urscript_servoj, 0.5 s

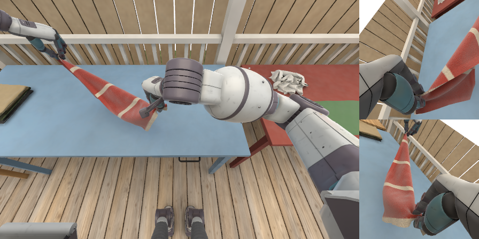R joints 69 28 -66 139 35 -95 56, 454 88 1089, 8 6 -100, 83 56 10, 0, tips 19 45 153, 30 64 155, 5 65 155. L joints 93 76 -78 86 106 -57 -54, 719 557 1131, 21 15 -97, -60 80 0, 0, tips 20 -47 153, 30 -62 155, 6 -61 154. Torso joints 540. Base. Head 0 58. Camera 133 0 1504, 53 0 -85, 0 -100 0
servoj([1.1978, 0.4898, -1.1584, 2.4304, 0.6022, -1.6517, 0.9818]) # right
rq_move(255) # right
set_thumb([0.019, 0.045, 0.153]) # right
set_index([0.030, 0.064, 0.155]) # right
set_middle([0.005, 0.065, 0.155]) # right
servoj([1.6270, 1.3225, -1.3554, 1.4973, 1.8460, -0.9875, -0.9362]) # left
rq_move(255) # left
set_thumb([0.020, -0.047, 0.153]) # left
set_index([0.030, -0.062, 0.155]) # left
set_middle([0.006, -0.061, 0.154]) # left
set_torso([0.540])
set_base([0.000, 0.000, 0.0000])
set_head([0.0009, 1.0123])

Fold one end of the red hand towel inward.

servoj([1.2082, 0.4852, -1.1462, 2.4370, 0.6330, -1.6573, 0.9705]) # right
set_thumb([0.026, 0.082, 0.136]) # right
set_index([0.028, 0.040, 0.143]) # right
set_middle([0.007, 0.051, 0.148]) # right
servoj([1.6274, 1.3405, -1.3508, 1.5032, 1.8412, -0.9957, -0.9280]) # left
set_thumb([0.026, -0.083, 0.136]) # left
set_index([0.028, -0.036, 0.142]) # left
set_middle([0.007, -0.050, 0.148]) # left
set_base([0.000, 0.000, -0.0001])
set_head([0.0019, 1.0122])
